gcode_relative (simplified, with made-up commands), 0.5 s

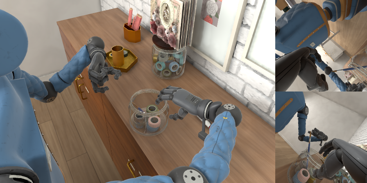R 560 -1 923, -23 60 -77, -28 71 64, 54, tips 17 11 124, 27 82 125, 6 82 125, -16 85 121. L 427 147 991, 37 -93 -6, 92 36 12, 23, tips 17 -19 108, 26 -74 109, 6 -44 75, -13 -41 67. Camera 208 -477 1514, 34 67 -65, 88 -48 -3

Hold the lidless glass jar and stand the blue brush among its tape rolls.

T1 G91 G1 X28.2 Y-71.0 Z37.9 A0.0 B0.0 C0.0 S54.0
T1 M100 (ring) 0.0 -0.9 0.0
T2 G91 G1 X-2.1 Y5.6 Z2.8 A0.0 B0.0 C0.0 S23.8
